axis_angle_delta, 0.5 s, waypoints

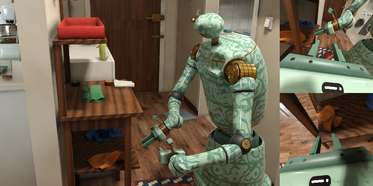R 550 2 551, 82 2 -57, 1 -100 -1, 35. L 486 212 623, 0 -98 -18, -100 0 1, 44. Base. Camera 848 1419 1324, -18 -93 -31, -98 19 0

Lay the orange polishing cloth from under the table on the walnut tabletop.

right position: 0.1 -0.1 -3.1; rotation: -0.26 -0.96 -0.07 0.4
left position: 0.0 0.0 -3.2; rotation: -0.23 -0.97 0.03 0.8
base: 0.0 0.0 0.0
